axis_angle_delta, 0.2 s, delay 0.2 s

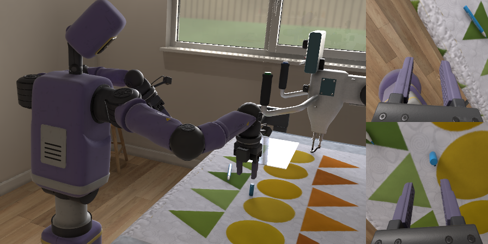R 180 -485 993, 13 -2 -99, -18 -98 0, 34. L 329 -153 1059, 33 -55 -77, -62 -74 27, 34. Camera -827 -713 1437, 88 38 -29, 41 -91 5

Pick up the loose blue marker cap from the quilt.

right position: 0.0 -0.5 -0.1; rotation: 0.99 0.16 -0.06 0.1
left position: 0.0 0.0 0.0
